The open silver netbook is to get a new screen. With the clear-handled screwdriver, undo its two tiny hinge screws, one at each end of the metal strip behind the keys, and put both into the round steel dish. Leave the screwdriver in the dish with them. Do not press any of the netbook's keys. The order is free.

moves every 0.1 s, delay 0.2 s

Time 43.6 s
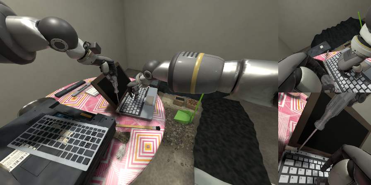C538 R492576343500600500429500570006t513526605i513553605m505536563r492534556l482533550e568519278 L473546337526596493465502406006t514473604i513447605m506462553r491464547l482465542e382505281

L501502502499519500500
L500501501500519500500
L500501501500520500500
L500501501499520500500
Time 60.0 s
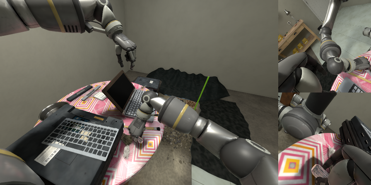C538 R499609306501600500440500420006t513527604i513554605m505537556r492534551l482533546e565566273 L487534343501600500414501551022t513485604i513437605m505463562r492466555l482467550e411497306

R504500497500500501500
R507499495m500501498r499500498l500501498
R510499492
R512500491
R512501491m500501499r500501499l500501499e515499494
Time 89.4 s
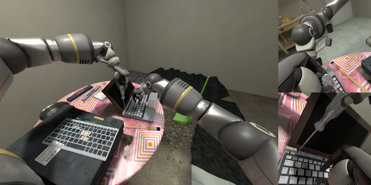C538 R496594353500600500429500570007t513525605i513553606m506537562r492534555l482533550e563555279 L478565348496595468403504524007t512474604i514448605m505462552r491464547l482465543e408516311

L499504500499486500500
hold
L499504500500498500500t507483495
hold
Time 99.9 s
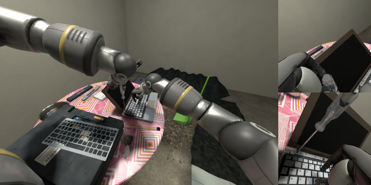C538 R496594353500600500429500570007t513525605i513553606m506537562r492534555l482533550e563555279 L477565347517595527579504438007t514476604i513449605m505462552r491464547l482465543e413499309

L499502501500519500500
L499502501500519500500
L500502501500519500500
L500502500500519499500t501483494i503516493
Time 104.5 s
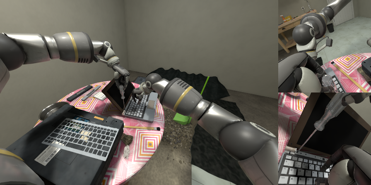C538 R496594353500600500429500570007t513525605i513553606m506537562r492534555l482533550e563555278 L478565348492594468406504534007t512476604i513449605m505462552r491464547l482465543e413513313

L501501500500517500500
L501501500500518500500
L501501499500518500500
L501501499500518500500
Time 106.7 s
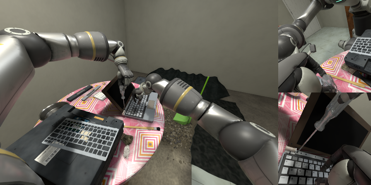C538 R496594353500600500429500570007t513525605i513553606m506537562r492534555l482533550e563555279 L478565348482595473423504564007t513475604i513449605m505462552r491464547l482465543e422513317

L498503501499479500500
L498503501499479500500
L499504500500480500500
L499504500500480500500
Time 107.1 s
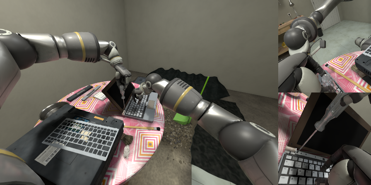C538 R496594353500600500429500570007t513525605i513553606m506537562r492534555l482533550e563555279 L478565348491594468408504538007t511475604i513449605m505462552r491464547l482465543e414513314

L498503500500479500500
L498503500500479500500t506483495
L498503500500480500500
L498503500500480500500
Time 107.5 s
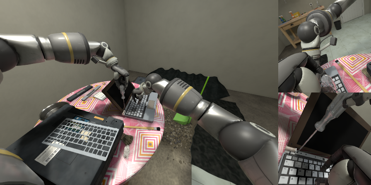C538 R496594353500600500429500570007t513525605i513553606m506537562r492534555l482533550e563555279 L478565348500595468401503509007t509475604i513449605m505462552r491464547l482465543e406513309

L499503501500479500500
L499504500499479499500
L499503499499480499500t508483495i503516494
L498503500500480500500
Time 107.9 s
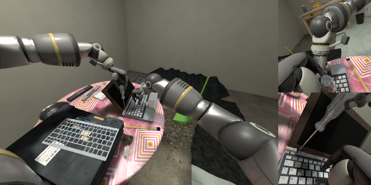C538 R496594353500600500429500570007t513525605i513553606m506537562r492534555l482533550e563555279 L478565348510595469402504480007t509475604i513449605m505462552r491464547l482465543e398514303

L499504500500479500500
L499504499500479500500
L499503499500480500500t509483494i501517493
L499503499500480499500
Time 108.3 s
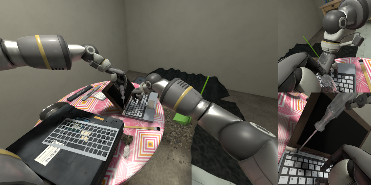C538 R496594353500600500429500570007t513525605i513553606m506537562r492534555l482533550e563555279 L477565348518595474412503452007t509475604i515449605m505462552r491464547l482465543e392514298

L499503500499485499500
Lt511483495i503516494
L500504500500498500500
hold
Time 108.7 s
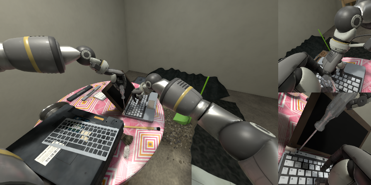C538 R496594353500600500429500570007t513525605i513553606m506537562r492534555l482533550e563555279 L477565348523595477423504436007t510475603i513449605m505462552r491464547l482465543e390514294

hold
L500503500
hold
hold
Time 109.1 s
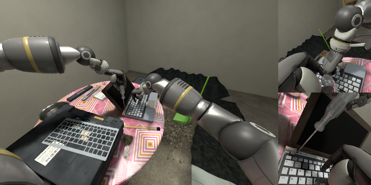C538 R496594353500600500429500570007t513525605i513553606m506537562r492534555l482533550e563555279 L477565348523595478423504436007t512475604i514449605m505462552r491464547l482465543e389514294

hold
hold
L500504500499499499500
L499504500499493499500
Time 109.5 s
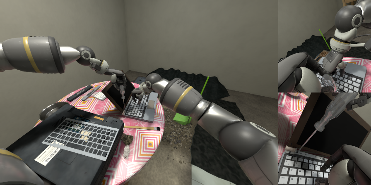C538 R496594353500600500429500570007t513525605i513553606m506537562r492534555l482533550e563555279 L477565348523595478423504436007t512475604i514449605m505462552r491464547l482465543e389514294

L499504499499485500500
L499503498500481500500t510482494
L499503499500480500500
L500504499499480500500
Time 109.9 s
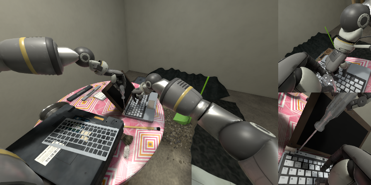C538 R496594353500600500429500570007t513525605i513553606m506537562r492534555l482533550e563555279 L477565348527595482436504424007t512475604i514449605m505462552r491464547l482465543e388513292

L500504499499480500500
L499503499500480500500
L499504499500480500500
L500504499499480500500
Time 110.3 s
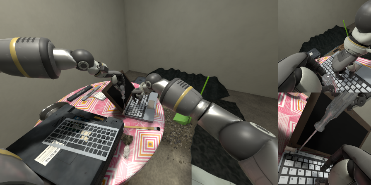C538 R496594353500600500429500570007t513525605i513553606m506537562r492534555l482533550e563555279 L477565348531595491460504408007t514475604i514449605m505462552r491464547l482465543e387512291

L500503498499480500500
L500503498500480500500
L500504499500479500500
L500504499499479499500
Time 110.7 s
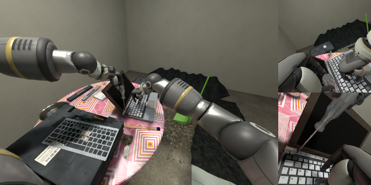C538 R496594353500600500429500570007t513525605i513553606m506537562r492534555l482533550e563555279 L477565348532595500488504401007t514475604i514449605m505462552r491464547l482465543e389510292

L500504498499480499500
L500504498500480500500
L500504499500480500500
L500504499499480500500
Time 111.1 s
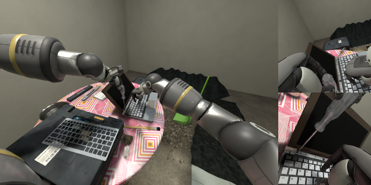C538 R496594353500600500429500570007t513525605i513553606m506537562r492534555l482533550e563555279 L477565348531594510518504402007t514475604i514449605m505462552r491464547l482465543e394505296

L500504499499480500500
L501504498499480500500
L501505498499480500500
L500505499500480500500
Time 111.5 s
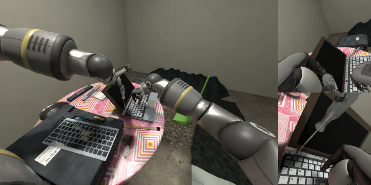C538 R496594353500600500429500570007t513525605i513553606m506537562r492534555l482533550e563555279 L477565348528594518545504411007t514475604i514449605m505462552r491464547l482465543e402500301

L500504499500480500500
L501505499499479500500
L501505499499479500500
L500504499499480500500
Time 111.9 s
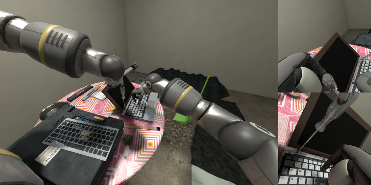C538 R496594353500600500429500570007t513525605i513553606m506537562r492534555l482533550e563555279 L477565348521594526569504428007t514475604i514449605m505462552r491464547l482465543e412495306

L500504499499480500500
L501504499499480500500
L501505499499480500500
L501505499500480500500
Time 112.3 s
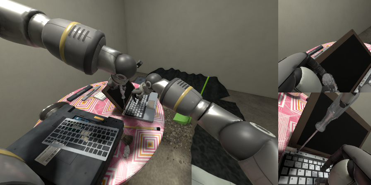C538 R496594353500600500429500570007t513525605i513553606m506537562r492534555l482533550e563555279 L477565347513594530587504451007t514475604i514449605m505462552r491464547l482465543e422493310

L501504499499480500500
L500504500499485500500
hold
hold
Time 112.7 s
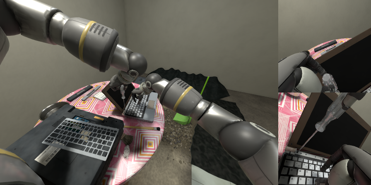C538 R496594353500600500429500570007t513525605i513553606m506537562r492534555l482533550e563555279 L477565347504594532597504475007t514475604i514449605m505462552r491464547l482465543e429493312

Le492519506
Lt507483494e490528509
hold
L500503500
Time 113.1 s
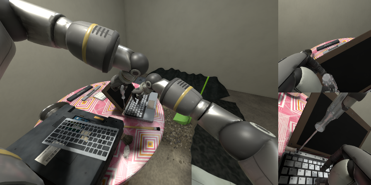C538 R496594353500600500429500570007t513525605i513553606m506537562r492534555l482533550e563555279 L477565347504594532597504476007t514475604i514449605m505462552r491464547l482465543e427498314

L500502499500505500500
L499502500500513500500
L498502501499517499500
L499502501499518499500
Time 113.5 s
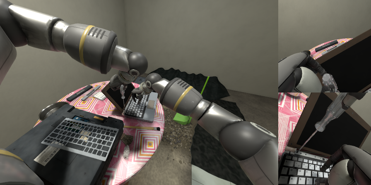C538 R496594353500600500429500570007t513525605i513553606m506537562r492534555l482533550e563555278 L477565347507594532594505466007t514475604i514449605m505462552r491464547l482465543e424498313

L499502500500519500500
L499502500500519500500
L499502500500518499500
L499502501500518499500
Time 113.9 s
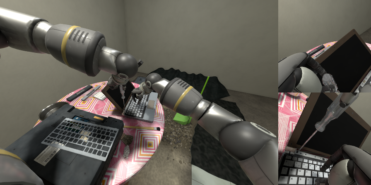C538 R496594353500600500429500570007t513525605i513553606m506537562r492534555l482533550e563555278 L477565347516595528580504441007t514475604i514449605m505462552r491464547l482465543e415499310

L499502501499519500500
L499502501499519500500
L499502501500519499500
L500503500500519499500
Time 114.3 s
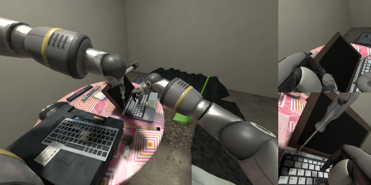C538 R496594353500600500429500570007t513525605i513553606m506537562r492534555l482533550e563555278 L477565347523595522560504420007t515475604i514449605m505462552r491464547l482465543e406502305

L500502500500519500500
L500502500499519500500
L500502501499519499500t504483495
L500501501500518499500
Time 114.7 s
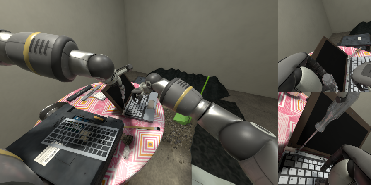C538 R496594353500600500429500570007t513525605i513553606m506537562r492534555l482533550e563555278 L477565347528595515535504406007t517475604i514449605m505462552r491464547l482465543e397507300

L500501500500518499500
L500501500499519499500
L500501501499519500500t499483495
L500501501500519500500
